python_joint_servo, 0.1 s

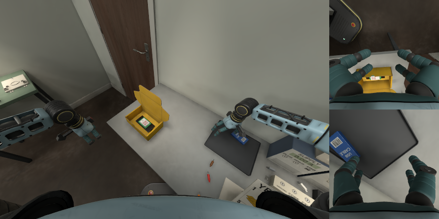R joints 61 71 -85 102 76 -70 -64, 429 -353 865, 0 0 -100, -13 99 0, 105, tips 19 -61 132, 19 61 131, -19 61 131, -19 -61 131. L joints 77 89 -97 122 76 -70 -99, 375 364 925, 8 0 -100, 70 71 5, 49, tips 19 33 116, 19 -32 116, -19 -33 116, -19 33 116. Torso joints 760. Base. Head 0 52. Camera 128 0 1454, 62 0 -79, 0 -100 0
right.servo_j([1.064, 1.236, -1.477, 1.779, 1.319, -1.225, -1.119])
right.gripper.move(0.105)
right.move_thumb(0.019, -0.061, 0.132)
right.move_index(0.019, 0.061, 0.131)
right.move_middle(-0.019, 0.061, 0.131)
right.move_ring(-0.019, -0.061, 0.131)
left.servo_j([1.337, 1.547, -1.686, 2.133, 1.330, -1.213, -1.720])
left.gripper.move(0.049)
left.move_thumb(0.019, 0.033, 0.116)
left.move_index(0.019, -0.032, 0.116)
left.move_middle(-0.019, -0.033, 0.116)
left.move_ring(-0.019, 0.033, 0.116)
torso.move(0.760)
base.move(0.000, 0.000, 0.000)
head.move(0.001, 0.906)

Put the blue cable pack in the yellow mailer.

right.servo_j([1.072, 1.295, -1.504, 1.705, 1.371, -1.177, -0.883])
right.move_index(0.019, 0.061, 0.132)
left.servo_j([1.337, 1.546, -1.687, 2.132, 1.328, -1.212, -1.719])
left.move_thumb(0.019, 0.034, 0.116)
left.move_index(0.019, -0.033, 0.116)
left.move_ring(-0.019, 0.034, 0.116)
head.move(0.003, 0.906)
